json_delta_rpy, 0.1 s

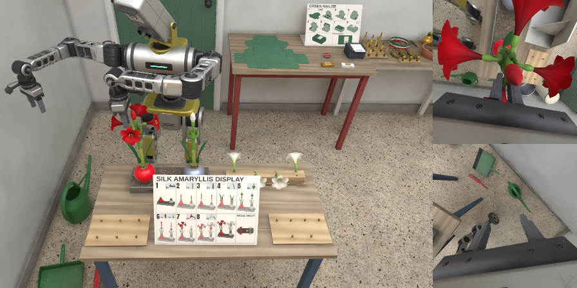R 191 -585 269, 0 0 -100, -45 -89 0, 64. L 353 -88 363, 9 10 -99, 98 14 11, 12. Base. Camera 1368 377 1254, -73 -7 -68, -12 99 3

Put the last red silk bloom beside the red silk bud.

{"left": {"position": {"x": 2.2, "y": 2.3, "z": 0.4}, "rotation": {"roll": -0.6, "pitch": 1.1, "yaw": 0.0}, "grip": 0.00}}
